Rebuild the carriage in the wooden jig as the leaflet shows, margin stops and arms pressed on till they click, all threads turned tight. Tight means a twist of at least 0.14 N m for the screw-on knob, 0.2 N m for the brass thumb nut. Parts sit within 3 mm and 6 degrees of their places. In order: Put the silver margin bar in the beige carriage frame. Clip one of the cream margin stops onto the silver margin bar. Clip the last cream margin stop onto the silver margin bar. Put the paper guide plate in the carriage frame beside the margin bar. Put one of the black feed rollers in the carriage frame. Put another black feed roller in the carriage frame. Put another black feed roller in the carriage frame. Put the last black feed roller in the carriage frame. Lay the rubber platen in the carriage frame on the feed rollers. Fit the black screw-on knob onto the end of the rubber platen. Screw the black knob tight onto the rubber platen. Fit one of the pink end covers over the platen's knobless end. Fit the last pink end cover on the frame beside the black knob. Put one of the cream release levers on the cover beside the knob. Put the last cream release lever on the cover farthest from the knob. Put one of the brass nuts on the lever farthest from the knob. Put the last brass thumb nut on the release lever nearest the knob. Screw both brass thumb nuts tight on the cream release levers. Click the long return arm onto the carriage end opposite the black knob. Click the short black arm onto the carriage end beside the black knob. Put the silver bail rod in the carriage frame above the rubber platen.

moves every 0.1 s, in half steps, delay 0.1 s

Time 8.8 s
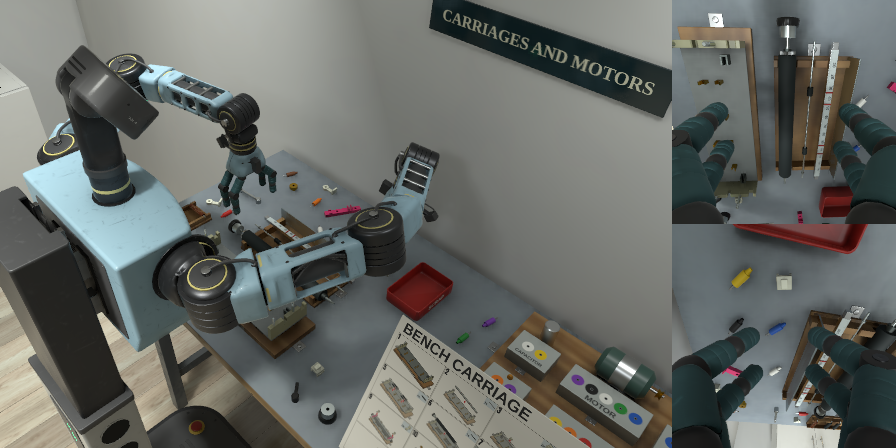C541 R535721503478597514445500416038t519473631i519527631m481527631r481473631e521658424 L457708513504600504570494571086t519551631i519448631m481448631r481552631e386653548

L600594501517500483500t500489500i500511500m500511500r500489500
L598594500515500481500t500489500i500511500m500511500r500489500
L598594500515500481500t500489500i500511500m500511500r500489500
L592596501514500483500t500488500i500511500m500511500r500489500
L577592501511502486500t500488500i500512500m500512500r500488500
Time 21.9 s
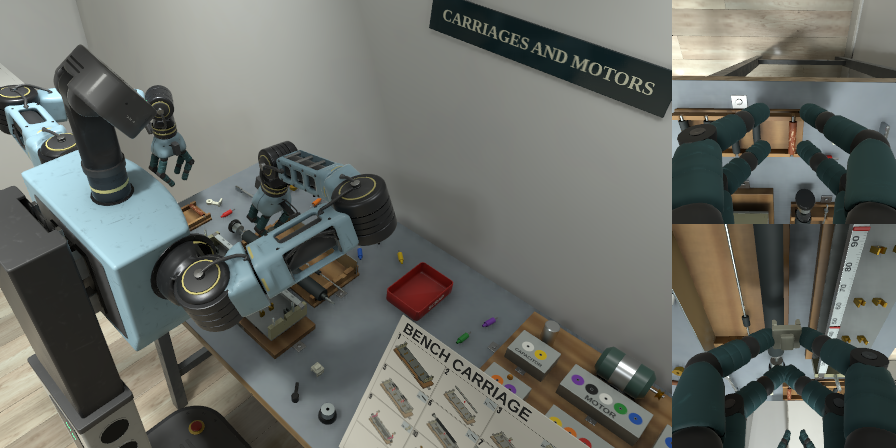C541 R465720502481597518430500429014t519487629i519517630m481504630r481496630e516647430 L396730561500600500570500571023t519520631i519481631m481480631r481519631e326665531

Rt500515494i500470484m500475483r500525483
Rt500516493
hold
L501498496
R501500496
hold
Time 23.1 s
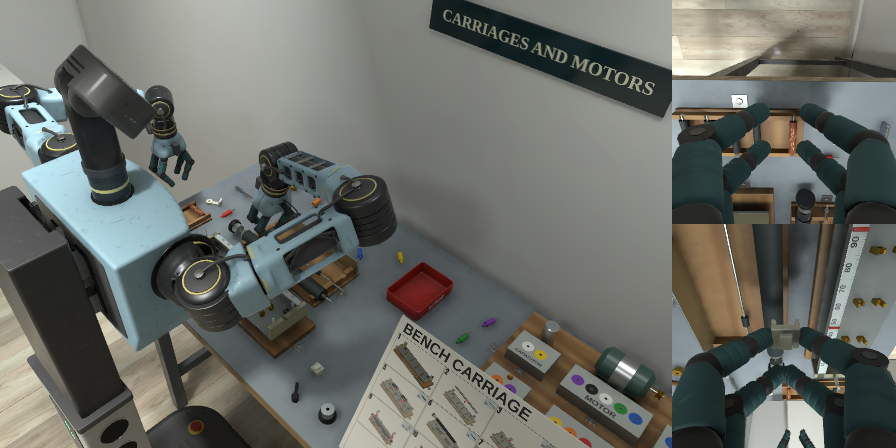C541 R465720502481597518430499429016t519486630i519517630m481505630r481495630e515647430 L396730561500600500570500571023t519520631i519481631m481480631r481519631e325665531

B463529501
B466527501
B476519500
hold
hold
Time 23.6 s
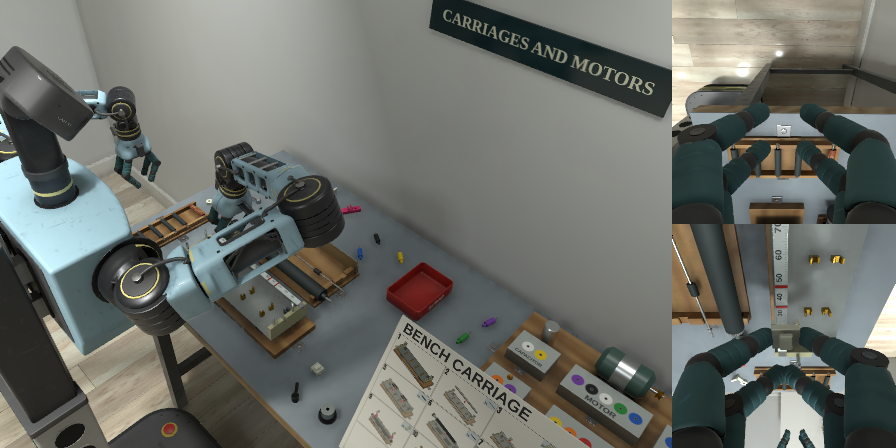C541 R441719499482597518430500428016t519486630i519517630m481505630r481495630e494647427 L373730558501600500570499572023t519520631i519481631m481480631r481519631e305665529

hold
hold
hold
hold
R497498497
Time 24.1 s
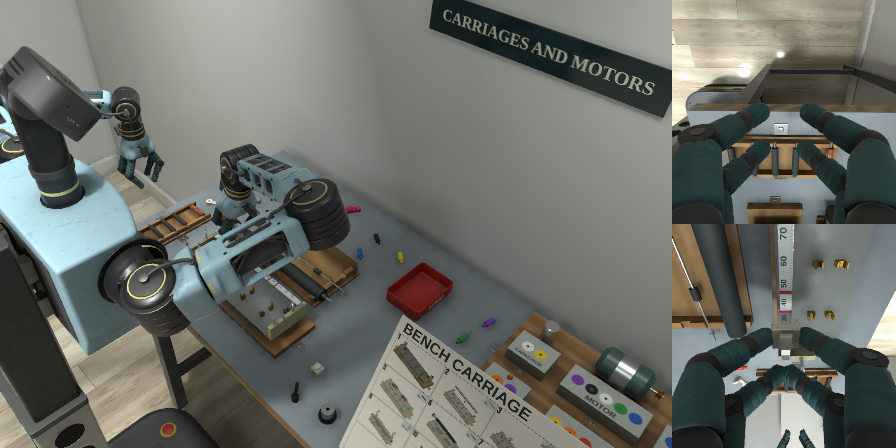C541 R445720499481597518430499429016t519486630i519517630m481505630r481495630e495647427 L376730558500600500570500571023t519520631i519481631m481480631r481519631e305665529

hold
hold
hold
hold
R498520496
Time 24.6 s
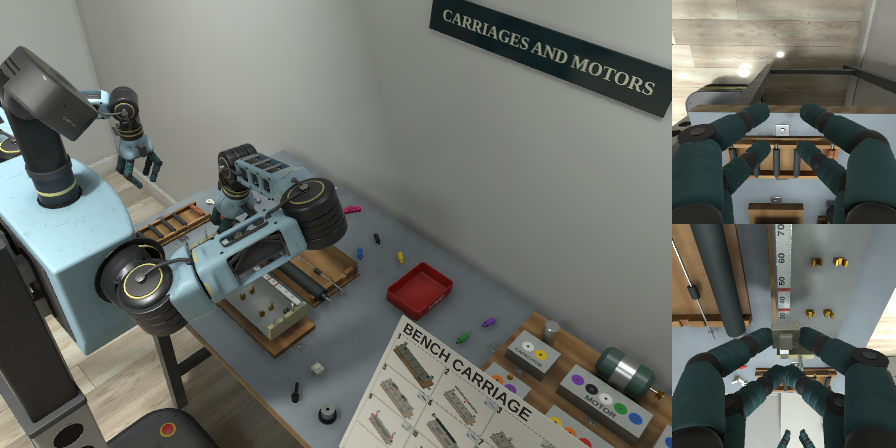C541 R444720499481597518430499429016t519486630i519517630m481505630r481495630e495647427 L376730558500600500570500571023t519520631i519481631m481480631r481519631e305665529

R501540496
R505558494
R504558495501500498500
R502542494
hold
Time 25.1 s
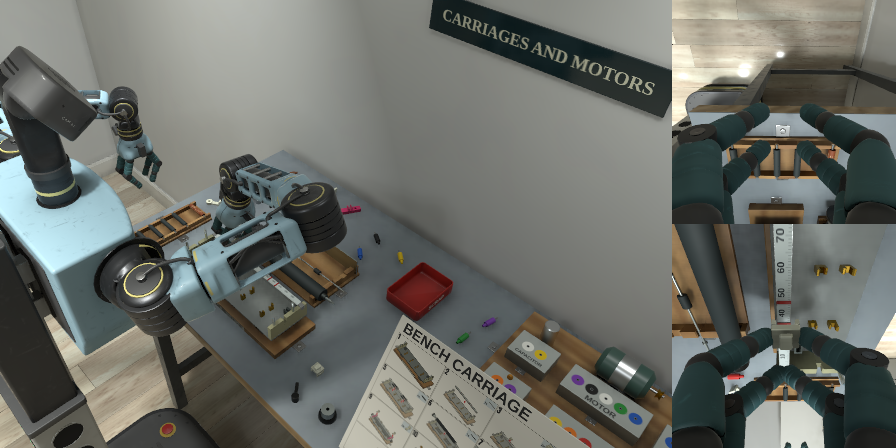C541 R445729499481597518430500429015t519486630i519517630m481505630r481495630e495651429 L376730558500600500570500571023t519520631i519481631m481480631r481519631e305665529

hold
R500500497
hold
hold
R501502498502502504500
R503504500504502508500
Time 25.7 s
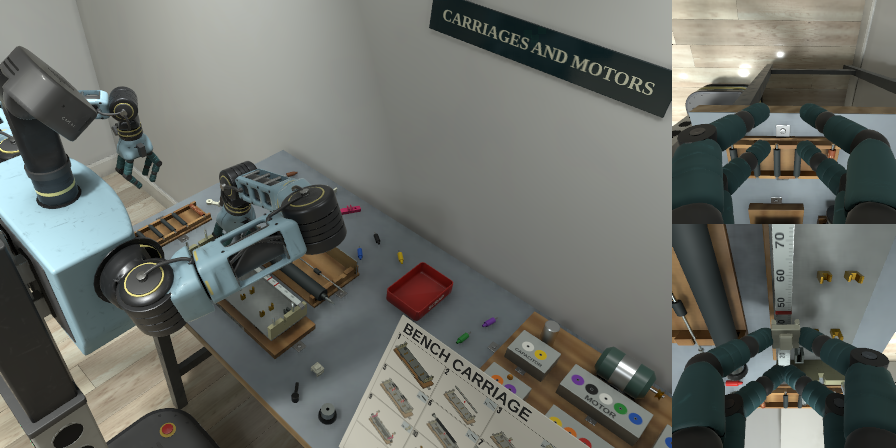C541 R445731499482597518430500429015t519486630i519517630m481505630r481495630e495652429 L376730558500600500570500571023t519520631i519481631m481480631r481519631e305665529

R504504498505502509500
R503504497
hold
R498506499
R498508499
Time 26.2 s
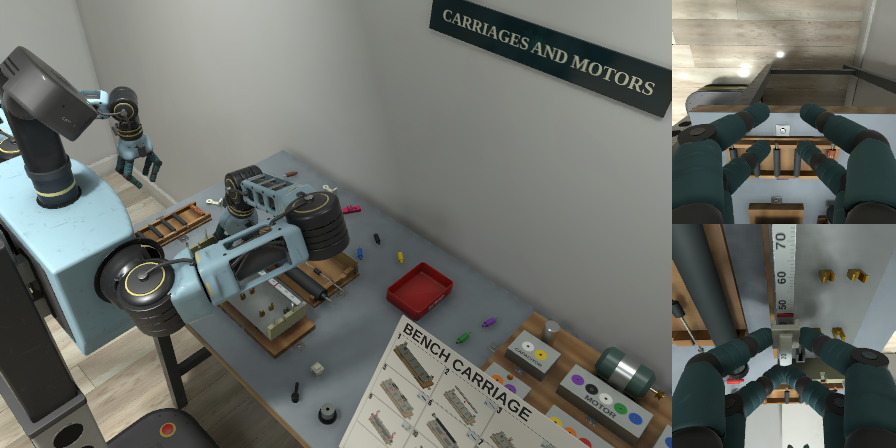C541 R445732499478595520429499429015t519486630i519517630m481505630r481495630e496653427 L376730558500600500570500571023t519520631i519481631m481480631r481519631e305665529

R500510497
R500510497
R501510496
R500510497
R500510497
